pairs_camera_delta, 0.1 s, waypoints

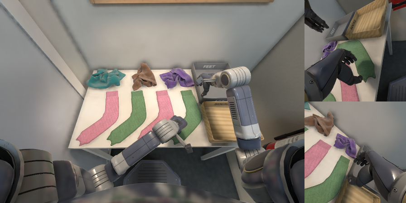R 258 -65 655, 1 53 85, -7 -84 53, 55, tips 15 12 124, 21 82 125, 4 82 125, -12 83 122, -27 85 109. L 134 158 653, 0 53 85, -71 59 -37, 55, tips 15 -12 124, 21 -82 125, 4 -82 125, -12 -83 122, -27 -85 109. Base. Head 0 58. Camera 1510, 0 -53 -85

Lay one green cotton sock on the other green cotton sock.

R: position x=-11 y=-12 z=+27 rotation rx=+0.3 ry=+1.8 rz=+3.4 grip=-1 thumb thumb_x=+0 thumb_y=+1 thumb_z=+0 index index_x=+0 index_y=+1 index_z=+0 middle middle_x=+0 middle_y=+0 middle_z=+0 ring ring_x=+0 ring_y=+0 ring_z=+0 little little_x=+0 little_y=+0 little_z=+0 | L: position x=+0 y=+3 z=+5 rotation rx=+0.6 ry=+0.1 rz=-0.1 grip=+1 thumb thumb_x=+0 thumb_y=-1 thumb_z=+0 index index_x=+0 index_y=-1 index_z=+0 middle middle_x=+0 middle_y=+0 middle_z=+0 ring ring_x=+0 ring_y=-1 ring_z=+0 little little_x=+0 little_y=+0 little_z=+0 | base forward=+0 left=+1 turn_left=+0.0 | head pan=+0.2 tilt=-0.1
